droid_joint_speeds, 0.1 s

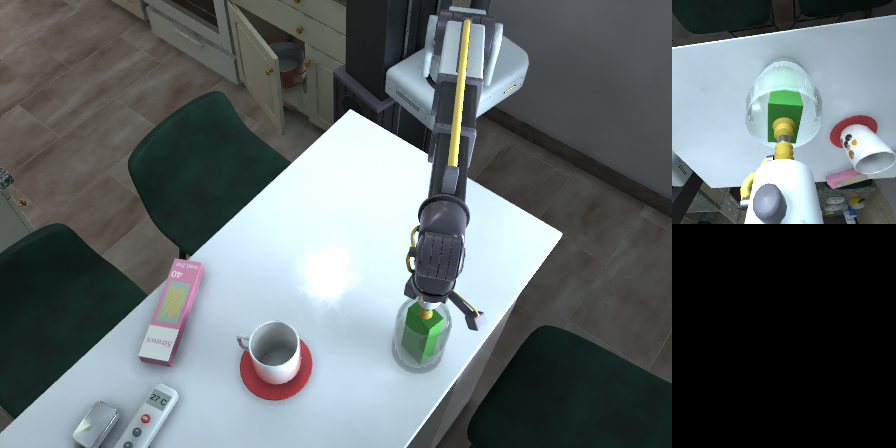R joints 51 107 175 192 0 -107 111, 562 -625 162, 0 0 -100, 32 -95 0, 40. Torso joints 691. Camera 868 -1072 1217, -43 35 -83, 63 77 0

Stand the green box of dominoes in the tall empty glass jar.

[0.09, 0.10, -0.016, -0.017, -0.02, 0.22, -0.09, 0.00, 0.000]
